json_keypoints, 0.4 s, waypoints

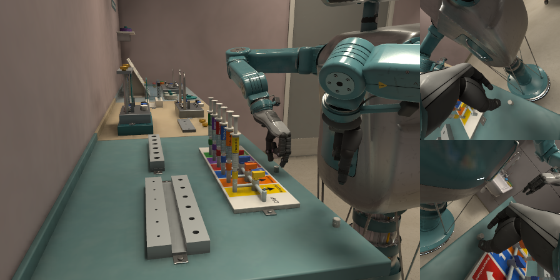R 299 -28 38, 0 0 -100, -35 94 0, 21, tips 15 21 125, 15 73 125, 6 43 74. L 268 273 113, 0 0 -100, 41 91 0, 16, tips 15 -25 125, 16 -69 125, 6 -43 74. Base. Camera 573 833 335, -10 -96 -26, -99 10 0
{"right": {"points": [299.3, -28.6, 158.0, 306.6, -47.8, 38.0, 292.3, -8.9, 38.0], "thumb": [15.1, 21.5, 124.5], "index": [15.1, 72.5, 125.4], "middle": [6.1, 43.3, 73.8]}, "left": {"points": [267.2, 272.7, 232.6, 274.9, 289.0, 112.6, 260.1, 256.6, 112.6], "thumb": [14.8, -25.3, 124.6], "index": [15.5, -68.7, 125.1], "middle": [6.0, -43.0, 74.2]}, "base": [0.0, 0.0, 0.000]}

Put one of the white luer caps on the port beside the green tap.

{"right": {"points": [298.3, -28.8, 138.3, 305.6, -48.0, 18.3, 291.3, -9.2, 18.3], "thumb": [15.3, 21.4, 124.5], "index": [15.1, 72.3, 125.3], "middle": [5.9, 43.6, 73.6]}, "left": {"points": [267.1, 272.6, 232.6, 274.9, 289.0, 112.6, 260.0, 256.3, 112.5], "thumb": [15.0, -25.4, 124.7], "index": [15.7, -67.9, 124.4], "middle": [6.0, -43.2, 74.5]}, "base": [0.0, -0.2, 0.000]}
